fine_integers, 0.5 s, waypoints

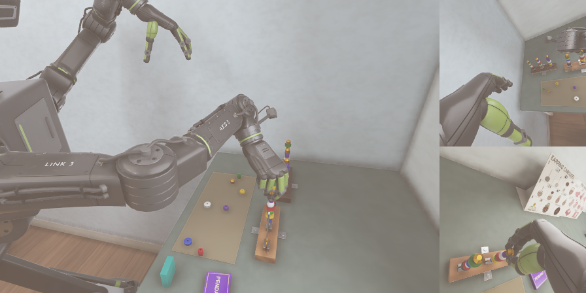R 625 -165 139, 0 -2 -100, 40 -92 2, 3, tips 11 38 124, 24 59 125, 6 55 125, -10 43 56, -22 42 51. L 425 142 438, 0 0 -100, -100 0 0, 96, tips 15 12 123, 21 -106 124, 4 -106 125, -13 -107 122, -28 -104 102. Base. Camera 393 -632 544, 19 86 -47, 97 -24 -4
62546,-16488,13857,30599,6307,18,330,1135,3826,12351,2370,5854,12498,588,5458,12459,-1007,4257,5570,-2186,4175,5098,42488,14161,43823,22220,-22192,-14,9600,1504,1196,12309,2111,-10564,12424,399,-10618,12530,-1256,-10691,12154,-2816,-10436,10223,0,0,0

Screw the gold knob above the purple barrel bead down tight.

62595,-16463,13854,30623,6386,-2,2385,1320,2560,12393,2393,7074,12524,603,6793,12508,-1007,4257,5870,-2086,3975,5298,42517,14158,43818,22228,-22195,-2,9600,1502,1195,12310,2112,-10563,12425,399,-10616,12531,-1257,-10692,12153,-2817,-10435,10224,-21,35,1
